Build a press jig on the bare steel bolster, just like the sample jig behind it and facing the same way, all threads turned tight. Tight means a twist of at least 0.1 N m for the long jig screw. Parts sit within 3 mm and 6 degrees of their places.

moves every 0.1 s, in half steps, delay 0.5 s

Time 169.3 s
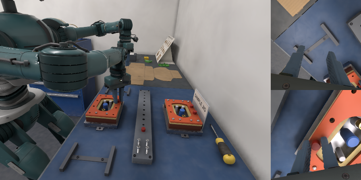C525 R484585396500600502425501434020e466522322 L487557460500600500554500416042e439513518

R556496426500486500506
R556504426500486500500
R556510423500486500500
R556516426500486500500e487504468
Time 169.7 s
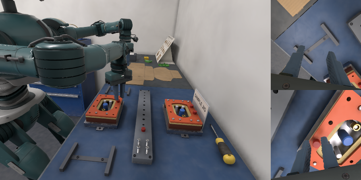C525 R487578393500600501427501432020e466519321 L486557460500600500554500416042e439513518

R555522427500486500500e491506476
R548526437499488499500e494510481
R539528448499490499500e495512488
R527528467500492500500
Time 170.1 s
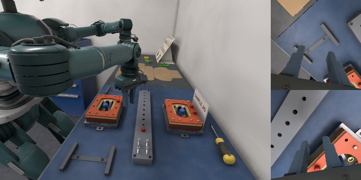C525 R499577377500600502434501425026e463519311 L487557460500600500554500416042e439513518

R515526481500494500500
R506518492
hold
hold
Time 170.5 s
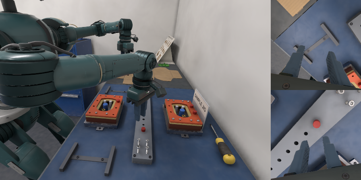C525 R510583362500600501441501419026e460520305 L486557460500600500554500416042e439513518

hold
hold
R499510501
R499522501497500500500
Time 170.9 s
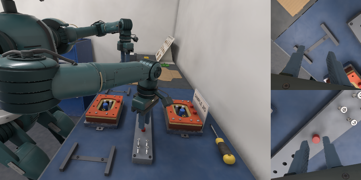C525 R513587358500600501444501417026e460523304 L487557460500600500554500416042e439513518

R497526500
R500522500
R500514500
R500508500
R500504500
hold
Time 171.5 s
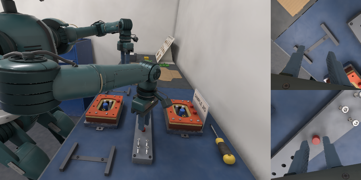C525 R513589358500600500444500417026e460524305 L487557460500600500554500416042e439513518

hold
R500500500500500500474
hold
hold
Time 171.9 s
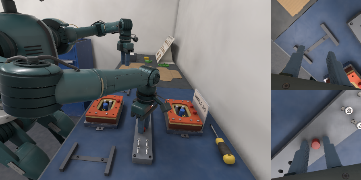C525 R513593358500600500444500417026e460526305 L487557460500600500554500416042e439513518

hold
hold
hold
hold
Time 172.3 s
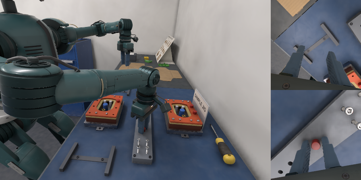C525 R513593358500600500444500417018e460526305 L487557460500600500554500416042e439513518

hold
R500478500
R497456503
R482440516
R465438530
R445448546500500500500
R431466558
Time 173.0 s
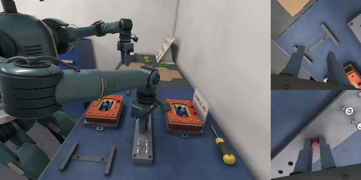C525 R513593358500600500444500417014e460526305 L487557460500600500554500416042e439513518

R425480567
R424490568
R431500558
R440508550
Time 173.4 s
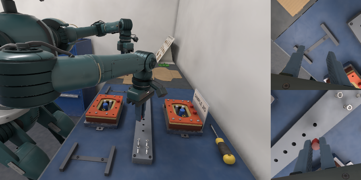C525 R508580363501600500444500417014e460520304 L487557460500600500554500416042e439513518

R458516537
R475520523
R488514511
R496504504
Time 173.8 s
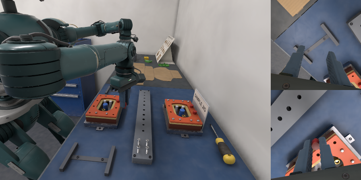C525 R492576377501600500444501417014e461518307 L487557460500600500554500416042e439513518

hold
hold
R501506499
R501512499
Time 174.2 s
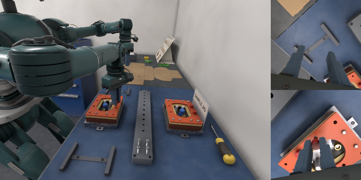C525 R483579384500600500444500417014e463519311 L487557460500600500554500416042e439513518

R501514499
R501512499
R500516500
R500520500e500504500
R500516500
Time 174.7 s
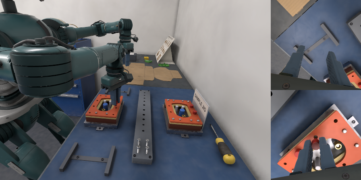C525 R483580384500600501444501417014e463519311 L487557460500600500554500416042e439513518

hold
hold
hold
R500502500500500500510
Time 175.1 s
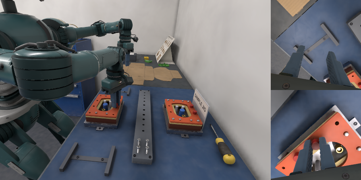C525 R483583384500600500444500417014e463521311 L487557460500600500554500416042e439513518

R500502500500500500506
hold
hold
hold
hold
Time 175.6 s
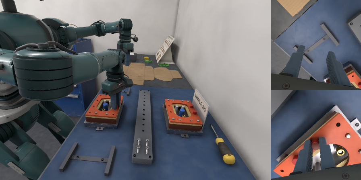C525 R483584384500600500444501417014e463521311 L486557460500600500554500416042e439513518

R500480500
R503460497
R515454475500504500500
R529462449500510500500
R541476426500514500500
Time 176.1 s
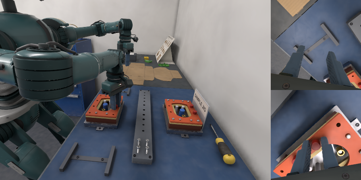C525 R483585384500600500444501417020e463521311 L487557460500600500554500416042e439513518

R548492417500514500500
R551502414500514500500
R550506413500514500500
R548512414500514500500
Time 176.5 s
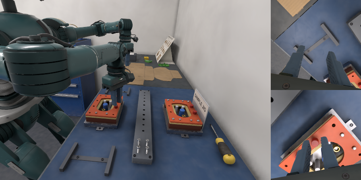C525 R486577380500600501443501418020e462518309 L487557460500600500554500416042e439513518

R547516415500514500500
R542522425500512500500
R538526438500510500500
R526528457499508499500
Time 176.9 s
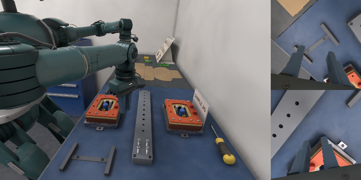C525 R496576362500600501434501425020e457517299 L487557460500600500554500416042e439513518

R515526475499506499500
R506516489
hold
hold
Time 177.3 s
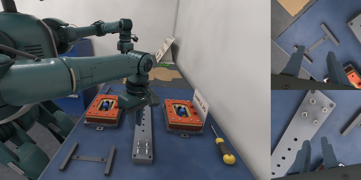C525 R506580345500600501427501431020e452519292 L487557460500600500554500416042e439513518

hold
R500508500
R499518501
R499516501
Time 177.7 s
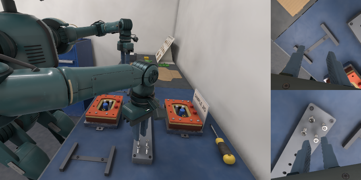C525 R509584340500600501425501434020e451522291 L487557460500600500554500416042e439513518

R501508501
R501506501
R500506500
hold
hold
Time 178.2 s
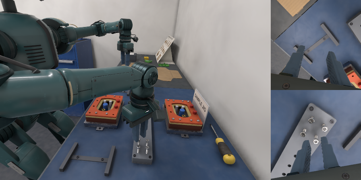C525 R509586340501600500425501434020e451523291 L487557460500600500554500416042e439513518

R500500500500500500480
hold
hold
hold
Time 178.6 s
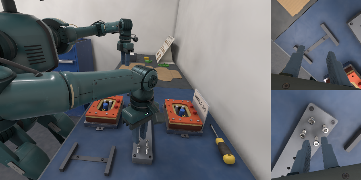C525 R509587340501600500425501434020e451523291 L487557460500600500554500416042e439513518

hold
hold
R500478500
R497454503e500474497
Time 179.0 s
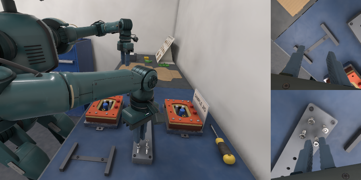C525 R509588340501600500425501434010e451523291 L487557460500600500554500416042e439513518

R487436518500494500500e501466501
R475434537500488503500e503466506
R460448559500484503500
R448464576500480500500
R443474583500480500500
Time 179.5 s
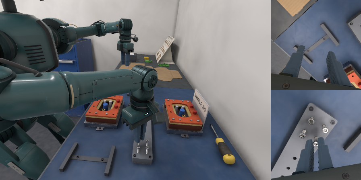C525 R509586340501600500425501434009e451523291 L487557460500600500554500416042e439513518

R440480586500480500500
R440484586501478501500
R440486586501478501500
R442490587500480500500
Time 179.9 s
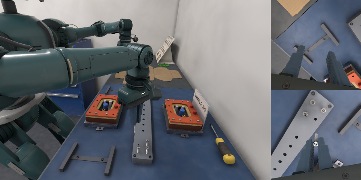C525 R503573348500600501430500428009e452516292 L486557460500600500554500416042e439513518

R442494587500480500500
R442496587501478501500
R442498587501478501500
R440502588500480500500
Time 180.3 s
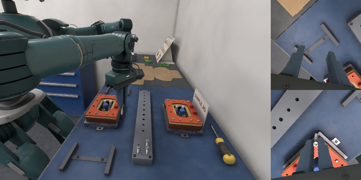C525 R491568366500600501443501418009e456513298 L487557460500600500554500416042e439513518

R442506587500480500500
R449510577500480500500e514496574
R455516566501484501500e509498565
R469522546503488500500e506510544
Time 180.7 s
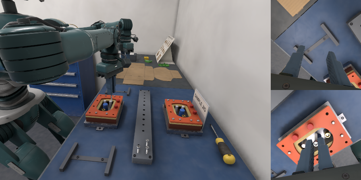C525 R478566385500600501456501410009e462512311 L487557460500600500554500416042e439513517

R481524526501492499500e503516527
R492516512500496500500e501506513
Re500500503
hold
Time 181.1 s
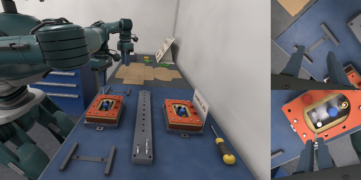C525 R465567404500600500471500404009e466511328 L487557460500600500554500416042e439513518

hold
R500506497500498500500
R500512497
R501512499
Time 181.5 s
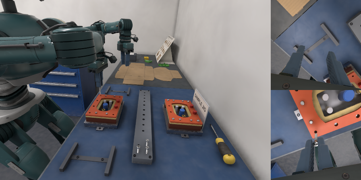C525 R460572411500600501477501403009e467513335 L486557460500600500554500416042e439513518

R500512500
R500518500501500499500
R500524500
R500528500
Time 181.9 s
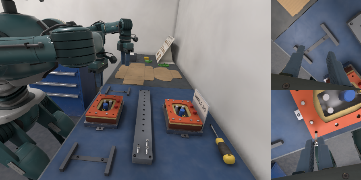C525 R460572411499600501478501403009e467513335 L487557460500600500554500416042e439513518

R500530500
R500528500
R500526500
R500516500
